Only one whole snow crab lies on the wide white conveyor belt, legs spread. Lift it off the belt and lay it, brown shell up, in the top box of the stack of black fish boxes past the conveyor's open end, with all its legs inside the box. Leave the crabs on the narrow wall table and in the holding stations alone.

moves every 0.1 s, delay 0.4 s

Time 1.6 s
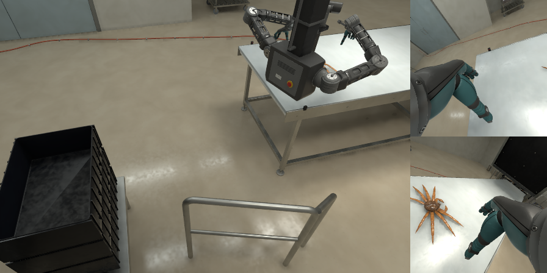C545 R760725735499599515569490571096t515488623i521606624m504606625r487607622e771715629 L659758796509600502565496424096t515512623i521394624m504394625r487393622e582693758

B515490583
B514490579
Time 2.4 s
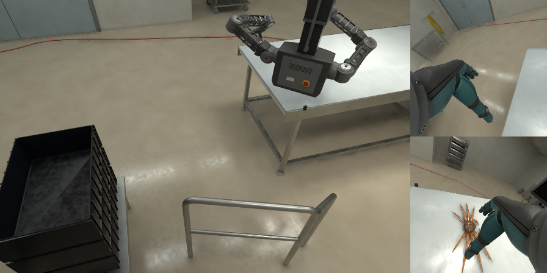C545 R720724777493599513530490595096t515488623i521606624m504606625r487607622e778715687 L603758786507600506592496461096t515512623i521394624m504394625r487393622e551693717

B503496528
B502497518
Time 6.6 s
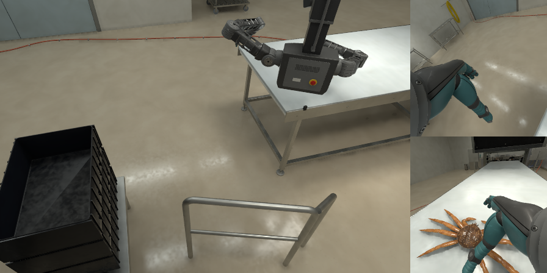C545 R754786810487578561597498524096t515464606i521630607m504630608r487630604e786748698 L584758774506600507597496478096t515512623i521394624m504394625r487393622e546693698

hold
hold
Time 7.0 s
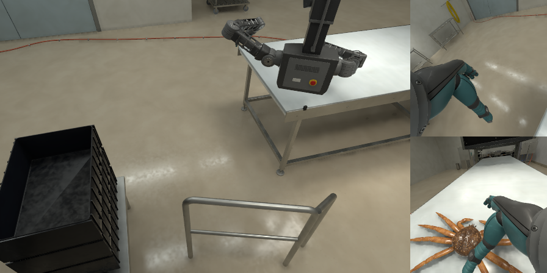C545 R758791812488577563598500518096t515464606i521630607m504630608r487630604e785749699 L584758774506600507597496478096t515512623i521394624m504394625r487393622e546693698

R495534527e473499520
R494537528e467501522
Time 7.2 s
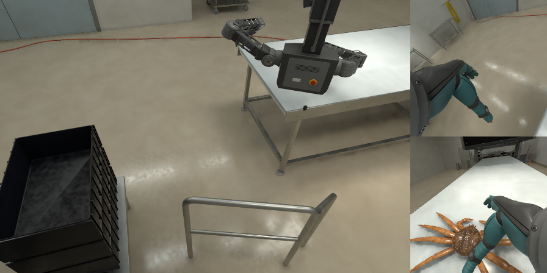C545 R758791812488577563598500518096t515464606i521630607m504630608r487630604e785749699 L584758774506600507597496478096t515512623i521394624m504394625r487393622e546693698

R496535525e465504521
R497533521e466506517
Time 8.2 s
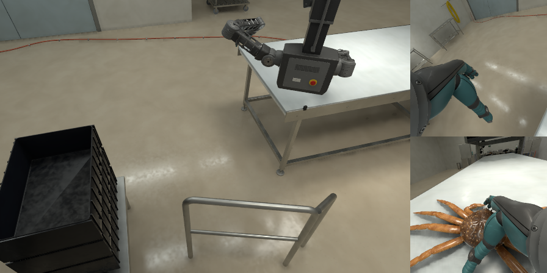C545 R754819829489576563598500518096t515464606i521630607m504630608r487630604e760753712 L584758774506600507597496478096t515512623i521394624m504394625r487393622e546693698

Rt493503504i502495506m500495507r498495506
Rt488514510i501495505r499495506
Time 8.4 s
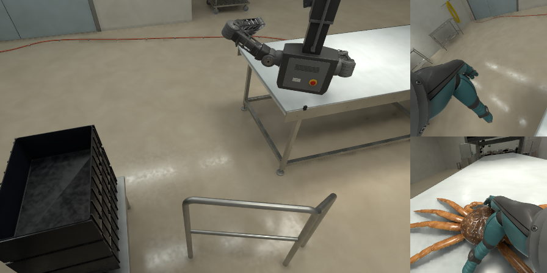C545 R754820829489576563598500518096t515464606i521630607m504630608r487630604e760753712 L584758774506600507597496478096t515512623i521394624m504394625r487393622e546693698

Rt489523514i501489507m500489506r499495506
Rt489520510i501485508m500495506r500495506
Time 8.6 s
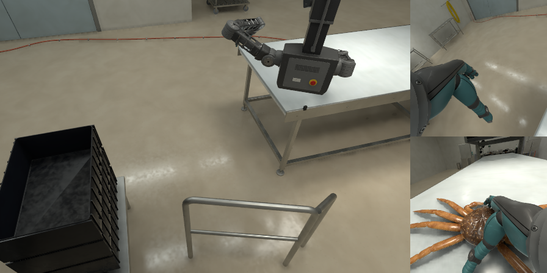C545 R754820829489576563598499518096t515464606i521630607m504630608r487630604e759753712 L584758774506600507597496478096t515512623i521394624m504394625r487393622e546693698

Rt495525509i503490506m501495506r500494506
Rt502540507i504494505m501494506r501492506
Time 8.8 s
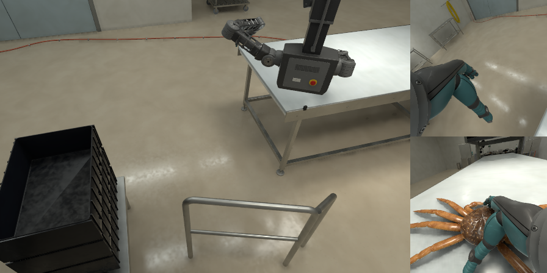C545 R754820829489576563598499518096t509467610i522627611m504628613r486627608e759753712 L584758774506600507597496478096t515512623i521394624m504394625r487393622e546693698

Rt505541504i497494504m501494505r501489506
Rt506542502i496487505m501484506r501489505
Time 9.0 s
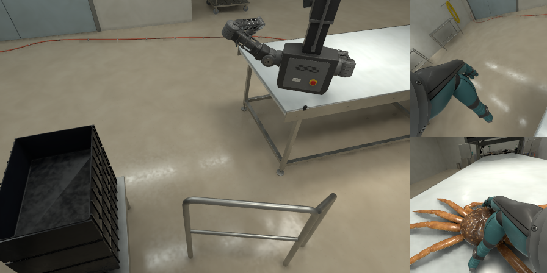C545 R755820829489576563598499518096t502483619i523619615m503624615r486625611e760753712 L584758774506600507597496478096t515512623i521394624m504394625r487393622e546693698

Rt503542497i495484505m501482506r500489505
Rt500542495i497485505r500487505
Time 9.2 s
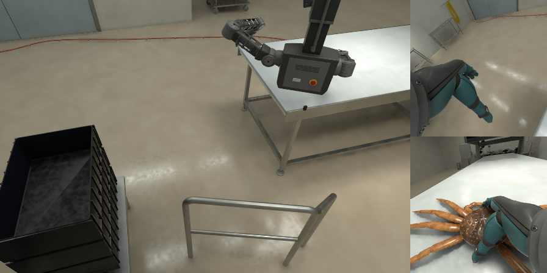C545 R754820829489576563598500518096t500494623i526616617m503626618r486620616e760753712 L584758774506600507597496478096t515512623i521394624m504394625r487393622e546693698

Rt497542494i496487504r500487505
Rt495539495i496488504r501486505
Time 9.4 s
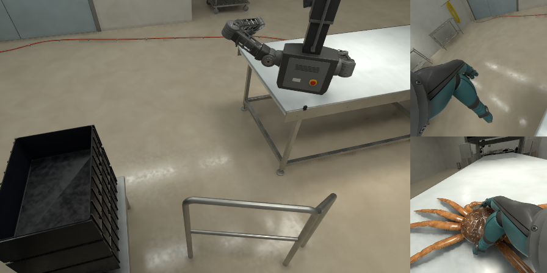C545 R753819829488576563598500518096t501503624i526617618m502628618r487617617e760753712 L584758774506600507597496478096t515512623i521394624m504394625r487393622e546693698

Rt497537496i495488504m504482506
R501502499i495489504
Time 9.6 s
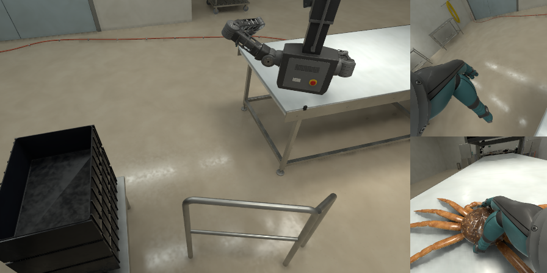C545 R754819829489576563598499518096t501505623i526615618m501627618r487616618e759753712 L584758774506600507597496478096t515512623i521394624m504394625r487393622e546693698

hold
hold
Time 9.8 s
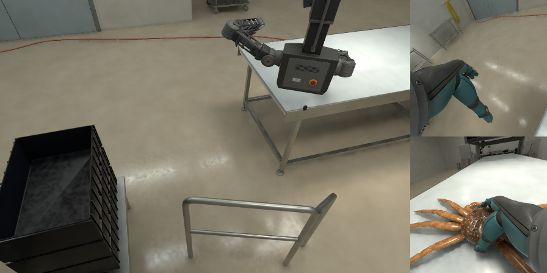C545 R754819829489576564598499518096t499507622i526614618m501627618r486616618e759753712 L584758774506600507597496478096t515512623i521394624m504394625r487393622e546693698

R501495499
R501487499
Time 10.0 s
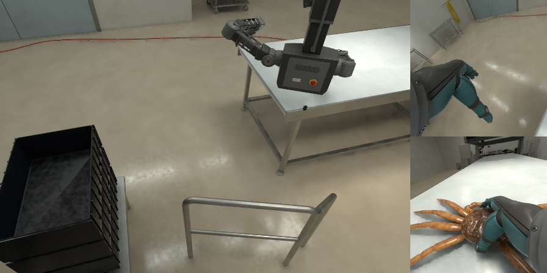C545 R754819829489576564598499518096t499507623i526614619m501627618r486615618e759753712 L584758774506600507597496478096t515512623i521394624m504394625r487393622e546693698

R501474500
R501463502
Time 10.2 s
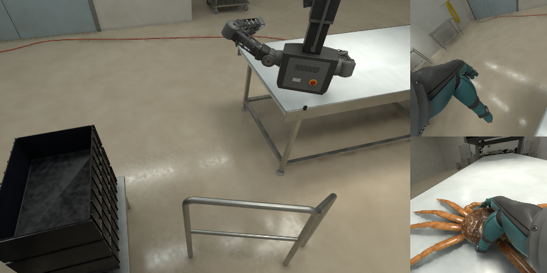C545 R754819829489576564598500518096t499507623i526615619m501627618r486615618e759753712 L584758774506600507597496478096t515512623i521394624m504394625r487393622e546693698

R501451502
R501446501
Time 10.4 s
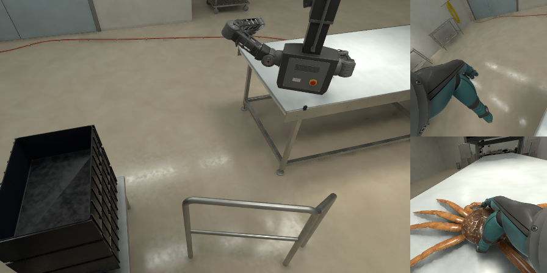C545 R754818829489577563598500518096t495506622i526614619m501627618r486615618e761752712 L584758774506600507597496478096t515512623i521394624m504394625r487393622e546693698

R499442500
R497442500
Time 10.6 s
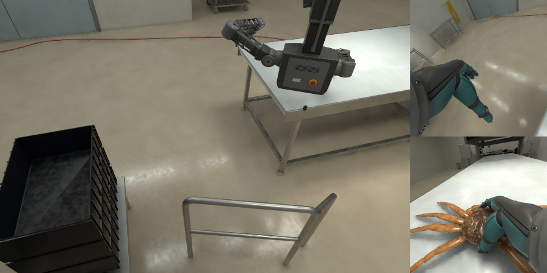C545 R754811829489576564598500518096t494506622i526613619m501627618r486615618e763748712 L584758774506600507597496478096t515512623i521394624m504394625r487393622e546693698

R493442500
R491443499
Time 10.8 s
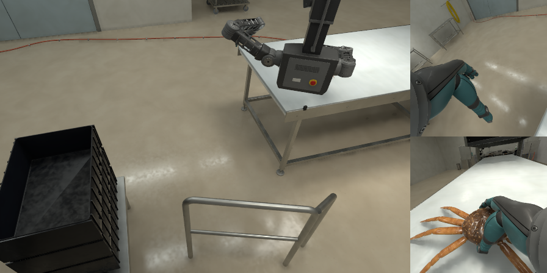C545 R754800829489576564598500518096t494506622i526613619m501627618r486615618e767743712 L584758774506600507597496478096t515512623i521394624m504394625r487393622e546693698

R486444498499499500500
R483445497499498500500
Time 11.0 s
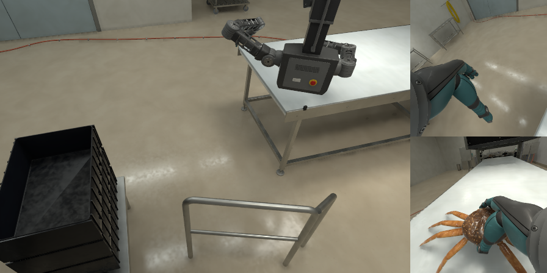C545 R753789829489576564598500518096t493506622i526613619m501627618r486615618e769737711 L584758774506600507597496478096t515512623i521394624m504394625r487393622e546693698

R478447496500496500500
R475449495500494500500
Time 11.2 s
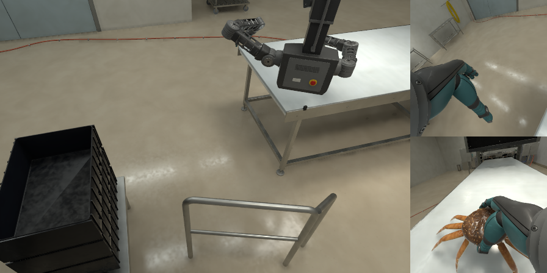C545 R752777828489576564598499518096t493506622i526613619m501627618r486615618e770732711 L584758774506600507597496478096t515512623i521394624m504394625r487393622e546693698

R471452495500492500500
R467454494500491500500
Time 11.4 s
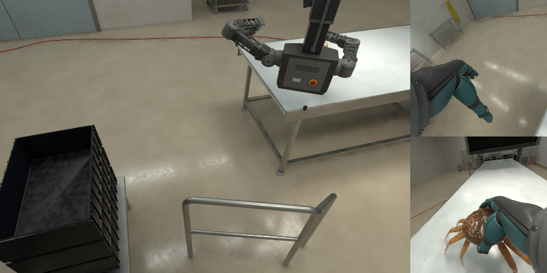C545 R748766828488577563598500519096t493505622i526613619m501627618r485615618e770727711 L584758774506600507597496478096t515512623i521394624m504394625r487393622e546693698

R463458493500491500500
R461460492499490500500
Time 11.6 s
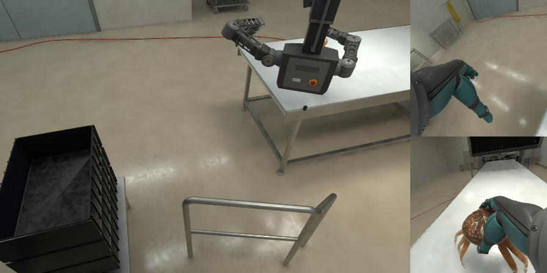C545 R743756826485576563597500523096t493505622i526612620m501627618r485615618e770722711 L584758774506600507597496478096t515512623i521394624m504394625r487393622e546693698

R459464492499490500500
R456466492500489500500
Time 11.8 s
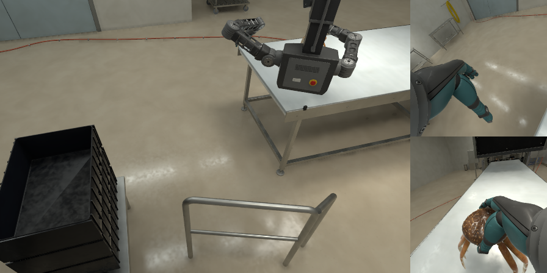C545 R736747825481576562596500529096t493506622i526612620m501627618r485615618e769718711 L584758774506600507597496478096t515512623i521394624m504394625r487393622e546693698

R454470491500488500500
R453472491500488500500
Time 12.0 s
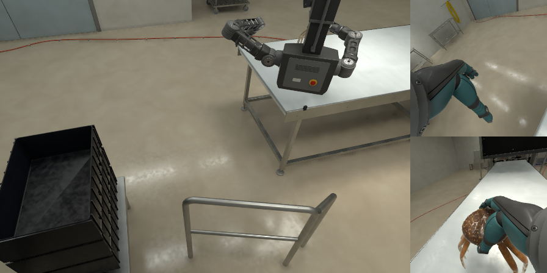C545 R728739823477576560593500536096t493505621i526612620m501627618r485615618e767714711 L584758774506600507597496478096t515512623i521394624m504394625r487393622e546693698

R452473491500489499500
R451474491500489499500
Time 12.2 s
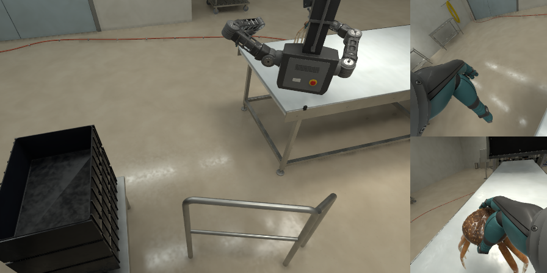C545 R719732821472576558590501543096t492505621i526613620m501627618r485615618e764711711 L584758774506600507597496478096t515512623i521394624m504394625r487393622e546693698

R452474491500489500500
R453474491500489500500
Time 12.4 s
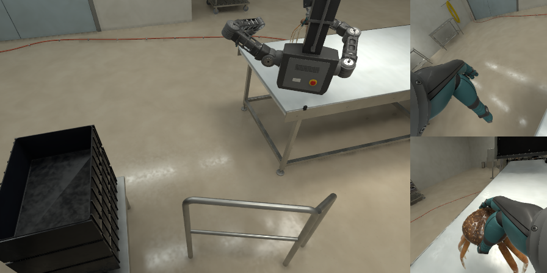C545 R709727819467576556586501550096t492505621i526613620m501627618r485615618e761709712 L584758774506600507597496478096t515512623i521394624m504394625r487393622e546693698

R452474491500490500500
R451474490500490500500
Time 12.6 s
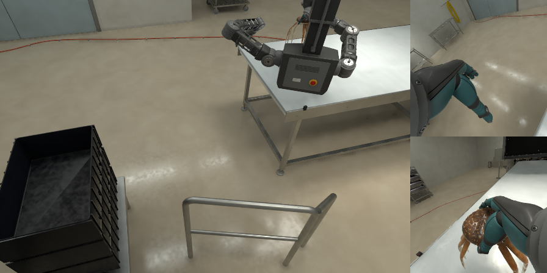C545 R698722817463577553582500557096t492505621i526612620m501627618r485615618e757706713 L584758774506600507597496478096t515512623i521394624m504394625r487393622e546693698

R453475491500491499500e469481497
R457475491500492499500e469474493
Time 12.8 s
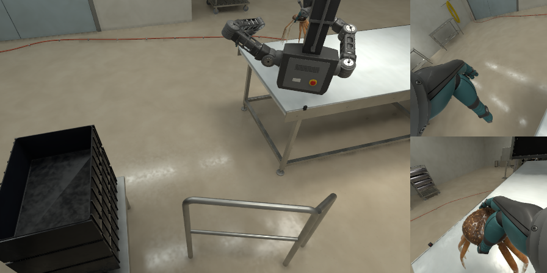C545 R688717815459576550577501563096t492505621i526613620m501627618r485615618e752704713 L584758774506600507597496478096t515512623i521394624m504394625r487393622e546693698

R462478492500494500500e470478493
R466481493500496500500e472487494
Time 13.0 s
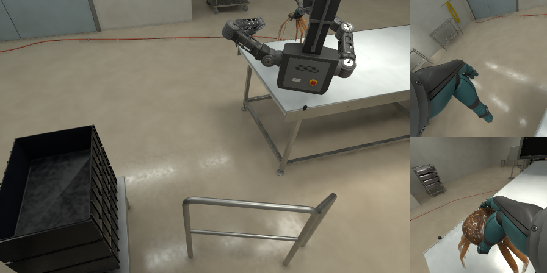C545 R678712813455576547573501569096t492505621i526613620m501627618r485615618e746702714 L584758774506600507597496478096t515512623i521394624m504394625r487393622e546693698

R472485495500497500500e474490495
R477486495501497499500e479489493
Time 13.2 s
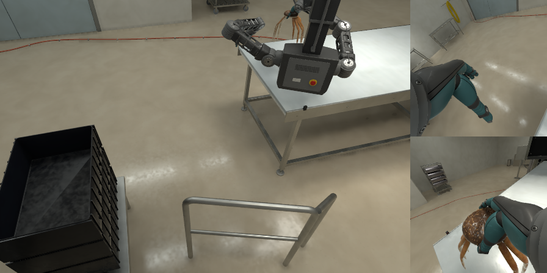C545 R668708811453577544569501573096t492505621i526613620m501627618r485615618e739697713 L584758774506600507597496478096t515512623i521394624m504394625r487393622e546693698

R488491498e488492495
R495495499e495496497
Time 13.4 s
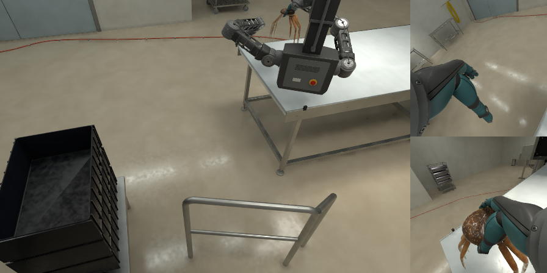C545 R661704809451577542566501575096t492505621i526613620m501627618r485615618e733694712 L584758774506600507597496478096t515512623i521394624m504394625r487393622e546693698

Re499498499
hold
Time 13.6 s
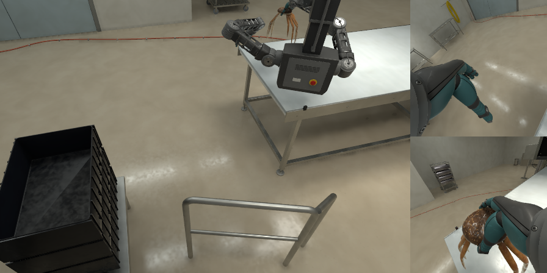C545 R656702808450577541565501576096t492505621i526613620m501627618r485615618e729692710 L584758774506600507597496478096t515512623i521394624m504394625r487393622e546693698

hold
R501497500 B499503504
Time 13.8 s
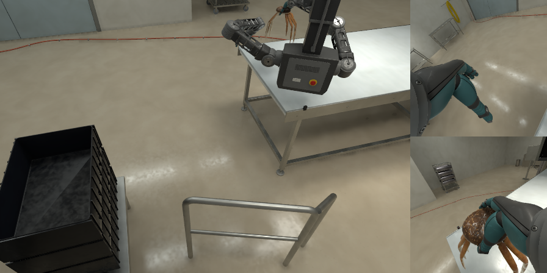C545 R655701808450577541564500577096t492505621i526612620m501627618r485615618e727691710 L584758774506600507597496478096t515512623i521394624m504394625r487393622e546693698

B496507511
B493512520
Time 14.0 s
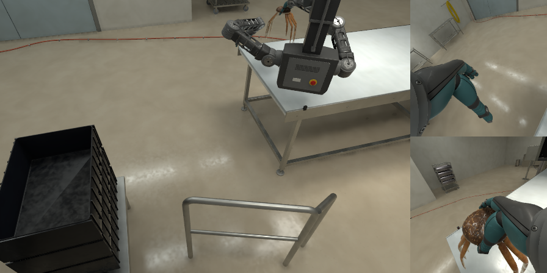C545 R655701808450577541564500577096t492505621i526612620m501627618r485615618e727691710 L584758774506600507597496478096t515512623i521394624m504394625r487393622e546693698

B490517529
B487523537
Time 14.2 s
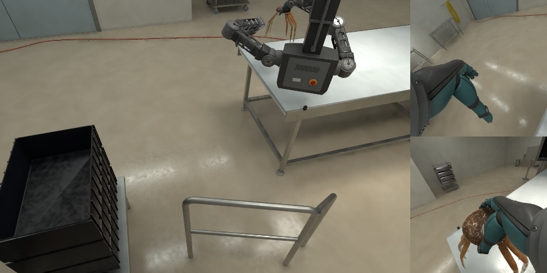C545 R654701808450577541564500577096t492505621i526612620m501627618r485615618e727691710 L583759774506600507598496478096t515512623i521394624m504394625r487393622e545693698

B485529545
B483534552
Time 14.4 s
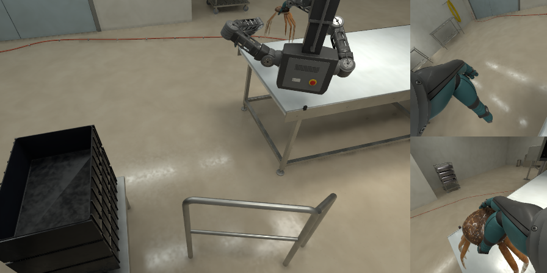C545 R648701807449577540562500578096t492505621i526612620m501627618r485615618e723691711 L578759771506600508598496481096t515512623i521394624m504394625r487393622e541693694

B482540559
B482546565
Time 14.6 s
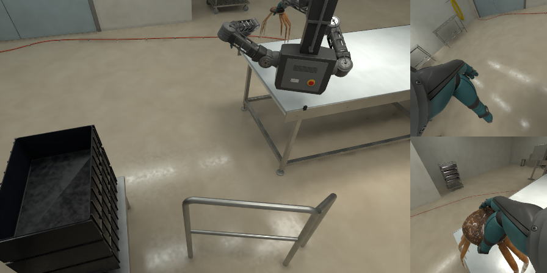C545 R635701804447577537558500582096t492505621i526613620m501627618r485615618e715691712 L567758765505600508599496486096t515512623i521394624m504394625r487393622e534693686

B482552571
B483557576
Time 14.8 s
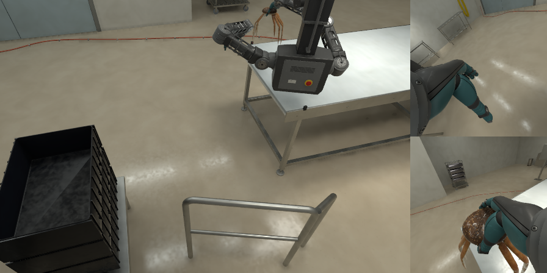C545 R615701800445577533552500586096t492505621i526613620m501627618r485615618e702691714 L551758756505600508600496493096t515512623i521394624m504394625r487393622e524693674

B485562580
B487566582
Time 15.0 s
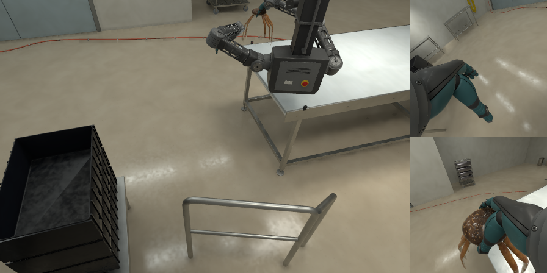C545 R592701793442577528544500590096t492505621i526612620m501627618r485615618e686691715 L531759743504600509600496502096t515512623i521394624m504394625r487393622e512693660

B491570585
B496572587
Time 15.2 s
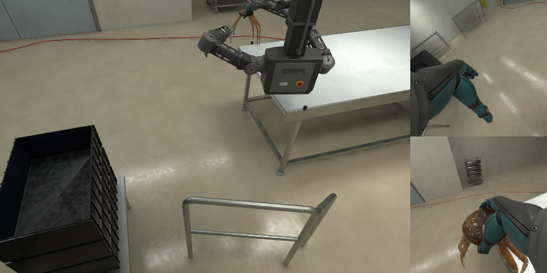C545 R564701783439577521534500594096t492505621i526612620m501627618r485615618e665691716 L509758727503600509599496513096t515512623i521394624m504394625r487393622e499693642

B500573588
B504572587
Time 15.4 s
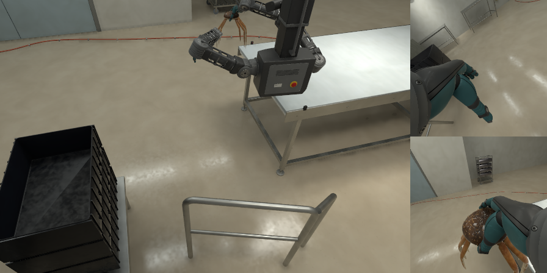C545 R533701770437577514522500597096t492505621i526612620m501627618r485615618e643691715 L486758708502600510597496524096t515512623i521394624m504394625r487393622e486693622

B509571586
R501498500500500500500 B513568584
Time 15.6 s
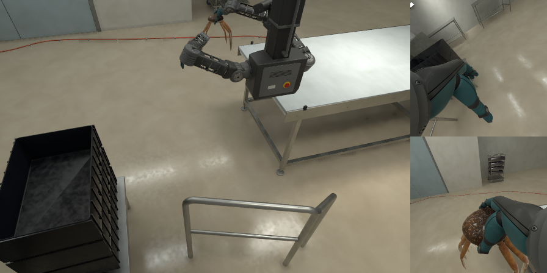C545 R502701754436577506510500599096t492505621i526612620m501627618r485615618e617691714 L463758687501600510593496536096t515512623i521394624m504394625r487393622e474693602

B516564581
B519559577
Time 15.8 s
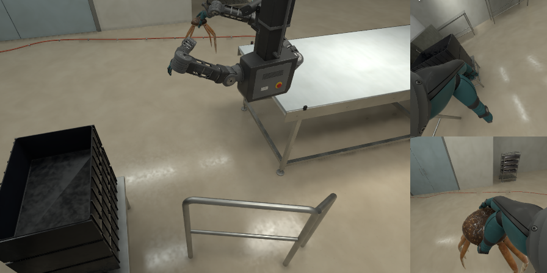C545 R473701736436577498498500600096t492505621i526612620m501627618r485615618e592691711 L442758664500600510588496548096t515512623i521394624m504394625r487393622e464693582

B521554573
R501498502 B522548568
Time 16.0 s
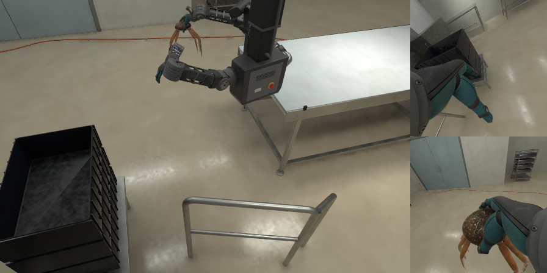C545 R446701717436577490485500599096t492505621i526613620m501627618r485615618e568691707 L424758642498600510581496558096t515512623i521394624m504394625r487393622e456693563

B522542563
B520536556
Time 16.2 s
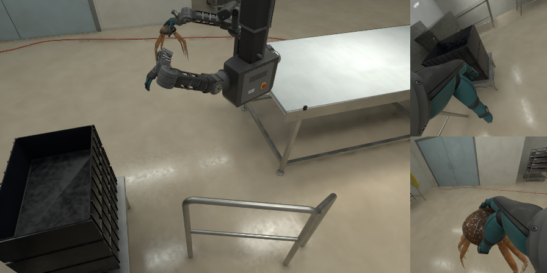C545 R423701698438576483474501597096t492505621i526612620m501627618r485615618e546691702 L410758621497600509574496567096t515512623i521394624m504394625r487393622e451693546

B519530549
B517524541
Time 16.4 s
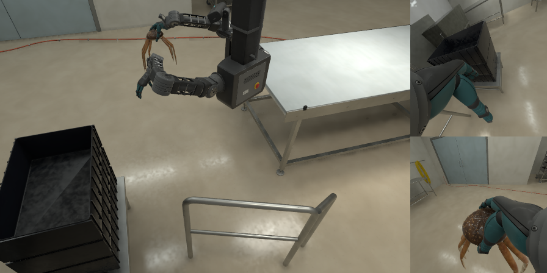C545 R405701681440576477465501594096t492505621i526613620m501627618r485615618e526691696 L400758603496600509567496574096t515512623i521394624m504394625r487393622e448693532

B514519533
B510514525
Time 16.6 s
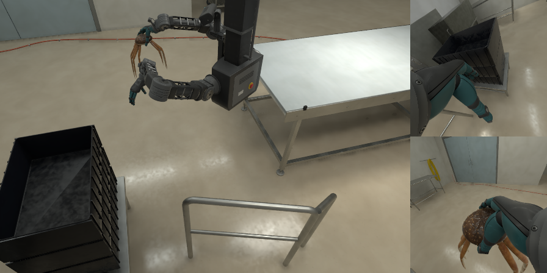C545 R392701666442576472457501590096t492505621i526613620m501627618r485615618e511691692 L393758588496600509561496579096t515512623i521394624m504394625r487393622e447693521

B507509516
B504504508
